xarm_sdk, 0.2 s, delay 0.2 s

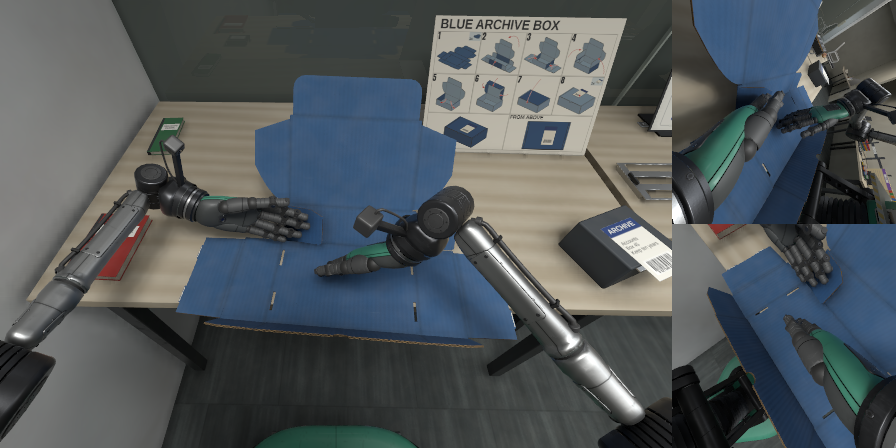R 331 -26 813, -62 22 -75, 73 51 -45, 29, tips 55 104 74, 27 143 97, 5 153 102, -18 145 97, -40 123 85. L 430 116 857, -78 -62 -11, -61 69 39, 29, tips 55 -104 74, 27 -143 97, 4 -153 103, -17 -142 101, -40 -123 85. Base. Head 0 45. Camera 130 0 1292, 62 0 -79, 0 -100 0
right.set_servo_cartesian([331.2, -26.5, 812.7, -149.0, -28.2, 108.8])
right.set_gripper_position(258)
right.move_thumb(55.1, 104.0, 74.4)
right.move_index(26.7, 143.3, 97.2)
right.move_middle(4.6, 153.1, 101.9)
right.move_ring(-18.3, 145.0, 97.1)
right.move_little(-40.0, 122.8, 85.1)
left.set_servo_cartesian([430.0, 116.2, 857.0, 105.9, -66.2, -66.0])
left.set_gripper_position(260)
left.move_thumb(55.1, -103.8, 74.1)
left.move_index(26.7, -143.3, 96.6)
left.move_middle(4.1, -153.2, 102.7)
left.move_ring(-17.4, -141.9, 101.4)
left.move_little(-40.2, -122.8, 85.4)
base.move(0.0, 0.0, 0.0)
head.move(0.0, 44.9)

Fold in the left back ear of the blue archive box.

right.set_servo_cartesian([327.1, -27.9, 802.8, -143.1, -28.6, 106.2])
right.set_gripper_position(261)
right.move_thumb(56.0, 103.5, 74.7)
right.move_index(26.6, 143.4, 97.1)
right.move_middle(4.6, 153.9, 101.4)
right.move_ring(-28.2, 133.9, 106.0)
right.move_little(-39.8, 123.5, 84.8)
left.set_servo_cartesian([410.3, 189.3, 861.8, 108.3, -66.5, -66.2])
left.set_gripper_position(268)
left.move_thumb(55.9, -104.2, 74.2)
left.move_index(26.6, -143.5, 97.4)
left.move_middle(4.2, -154.8, 101.5)
left.move_ring(-18.1, -145.1, 97.2)
left.move_little(-40.3, -122.8, 85.4)
head.move(0.2, 44.9)
